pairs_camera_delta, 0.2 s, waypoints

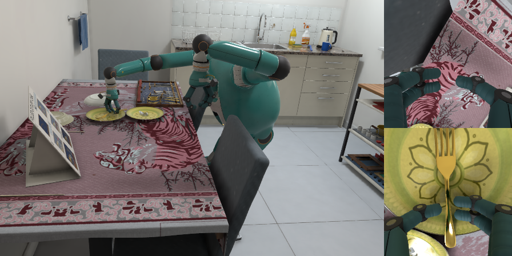R -455 -86 1892, -2 92 39, -71 -29 64, 17, tips 0 -18 130, 12 16 130, -12 17 130. L 23 -73 1226, -6 92 39, -79 20 -58, 21, tips 0 20 130, 12 -18 130, -12 -18 130. Base. Camera 690, 6 -92 -38

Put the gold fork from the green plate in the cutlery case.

R: grip=-10 thumb thumb_x=+0 thumb_y=+6 thumb_z=+0 index index_x=+0 index_y=-5 index_z=+0 middle middle_x=+0 middle_y=-5 middle_z=+0 | L: position x=+0 y=+0 z=+0 grip=+1 thumb thumb_x=+0 thumb_y=+1 thumb_z=+0 index index_x=+0 index_y=+0 index_z=+0 middle middle_x=+0 middle_y=+0 middle_z=+0 | base forward=+0 left=+0 turn_left=+0.0
